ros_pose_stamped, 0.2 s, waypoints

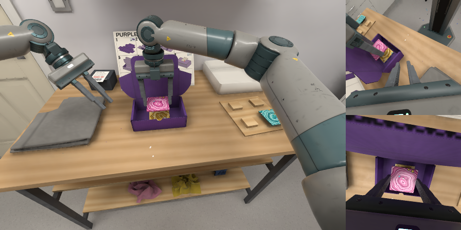R 626 -25 93, 0 0 -100, -4 -100 0, 89. L 598 164 129, -23 -53 -81, -73 65 -22, 25. Base. Camera 138 -12 461, 73 -12 -68, -16 -99 0
right_pose: {position: {x: 0.6258, y: -0.0252, z: 0.0933}, orientation: {x: 1.000, y: -0.020, z: 0.000, w: 0.001}}
right_gripper: {position: 0.0889}
left_pose: {position: {x: 0.5982, y: 0.1640, z: 0.1294}, orientation: {x: 0.360, y: -0.882, z: 0.213, w: 0.219}}
left_gripper: {position: 0.0246}
base: {forward: 0.0000, left: 0.0000, turn_left: 0.000}

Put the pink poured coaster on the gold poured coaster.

right_pose: {position: {x: 0.6258, y: -0.0246, z: 0.0803}, orientation: {x: 1.000, y: -0.020, z: 0.000, w: 0.001}}
right_gripper: {position: 0.0792}
left_pose: {position: {x: 0.5982, y: 0.1641, z: 0.1293}, orientation: {x: 0.360, y: -0.882, z: 0.213, w: 0.219}}
